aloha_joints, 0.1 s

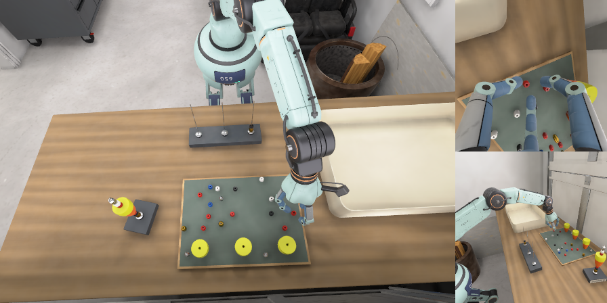R joints -12 48 52 -3 49 62, 710 154 53, 34 7 -94, 63 -76 17, 35, tips 0 -25 146, 22 13 146, -22 13 146. Torso joints 206. Base. Camera 842 -24 689, -46 -1 -89, 5 100 -4
[-0.212, 0.842, 0.908, -0.049, 0.864, 1.073, 0.25, 0.000, -0.025, 0.146, 0.022, 0.013, 0.146, -0.022, 0.013, 0.146, 0.206, 0.000, 0.000, 0.000]

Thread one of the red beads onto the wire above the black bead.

[-0.211, 0.851, 0.900, -0.048, 0.858, 1.070, 0.24, 0.000, -0.025, 0.146, 0.022, 0.013, 0.146, -0.022, 0.013, 0.147, 0.206, 0.000, 0.000, 0.000]
